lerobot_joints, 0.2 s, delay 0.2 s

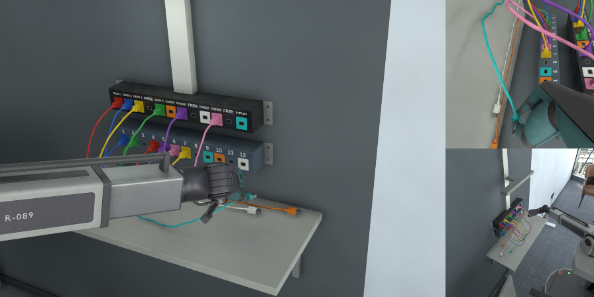R joints 31 77 134 56 -46 -133, 736 -277 100, 61 -36 -71, 54 84 3, 0, tips 15 40 120, 16 63 122, 7 33 71, -8 29 64, -17 31 57. Torso joints 688. Base. Camera -254 -810 820, 76 45 -46, 49 -87 -5
{"j1.pos": 30.6, "j2.pos": 76.8, "j3.pos": 133.6, "j4.pos": 56.5, "j5.pos": -46.1, "j6.pos": -133.0, "grip.pos": 0, "thumb_x.pos": 14.6, "thumb_y.pos": 40.0, "thumb_z.pos": 120.3, "index_x.pos": 16.1, "index_y.pos": 63.2, "index_z.pos": 122.3, "middle_x.pos": 7.0, "middle_y.pos": 32.6, "middle_z.pos": 70.6, "ring_x.pos": -7.7, "ring_y.pos": 29.0, "ring_z.pos": 64.2, "little_x.pos": -17.1, "little_y.pos": 31.2, "little_z.pos": 56.7, "t1.pos": 688.2, "forward.pos": 0.0, "left.pos": 0.0, "turn_left.pos": 0.0}

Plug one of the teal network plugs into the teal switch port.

{"j1.pos": 30.1, "j2.pos": 77.2, "j3.pos": 170.8, "j4.pos": 61.6, "j5.pos": -61.4, "j6.pos": -143.9, "grip.pos": 0, "thumb_x.pos": 20.3, "thumb_y.pos": 68.3, "thumb_z.pos": 103.5, "index_x.pos": 21.8, "index_y.pos": 30.4, "index_z.pos": 108.4, "middle_x.pos": 7.0, "middle_y.pos": 32.7, "middle_z.pos": 70.5, "ring_x.pos": -7.9, "ring_y.pos": 29.3, "ring_z.pos": 63.0, "little_x.pos": -16.5, "little_y.pos": 31.2, "little_z.pos": 57.4, "t1.pos": 688.2, "forward.pos": 0.0, "left.pos": 0.0, "turn_left.pos": 0.0}
